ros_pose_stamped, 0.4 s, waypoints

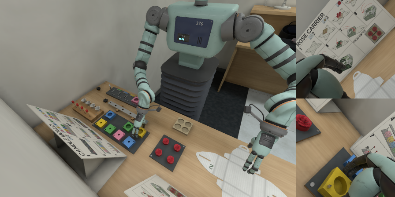R 494 -57 830, 0 -1 -100, 100 3 0, 57, tips 13 5 104, 18 74 105, 4 75 105. L 450 401 982, 0 0 -100, -100 0 0, 81, tips 13 10 103, 18 -89 104, 3 -89 105. Base. Camera 813 236 1467, -60 -43 -67, -56 83 -3
right_pose: {position: {x: 0.4937, y: -0.0573, z: 0.8303}, orientation: {x: 0.697, y: 0.717, z: -0.003, w: 0.002}}
right_gripper: {position: 0.0571}
right_thumb: {thumb_x: 0.0128, thumb_y: 0.0046, thumb_z: 0.1045}
right_index: {index_x: 0.0179, index_y: 0.0741, index_z: 0.1054}
right_middle: {middle_x: 0.0037, middle_y: 0.0747, middle_z: 0.1054}
left_pose: {position: {x: 0.4495, y: 0.4010, z: 0.9819}, orientation: {x: 0.707, y: -0.707, z: 0.000, w: 0.001}}
left_gripper: {position: 0.0806}
left_thumb: {thumb_x: 0.0127, thumb_y: 0.0103, thumb_z: 0.1033}
left_index: {index_x: 0.0178, index_y: -0.0890, index_z: 0.1043}
left_middle: {middle_x: 0.0034, middle_y: -0.0895, middle_z: 0.1053}
base: {forward: 0.0000, left: 0.0000, turn_left: 0.000}

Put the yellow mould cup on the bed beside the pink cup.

right_pose: {position: {x: 0.4937, y: -0.0573, z: 0.8243}, orientation: {x: 0.694, y: 0.720, z: -0.002, w: 0.000}}
right_thumb: {thumb_x: 0.0128, thumb_y: 0.0050, thumb_z: 0.1045}
right_index: {index_x: 0.0179, index_y: 0.0739, index_z: 0.1054}
right_middle: {middle_x: 0.0037, middle_y: 0.0746, middle_z: 0.1054}
left_pose: {position: {x: 0.4498, y: 0.4010, z: 0.9815}, orientation: {x: 0.707, y: -0.707, z: 0.000, w: 0.000}}
base: {forward: 0.0007, left: 0.0005, turn_left: 0.000}
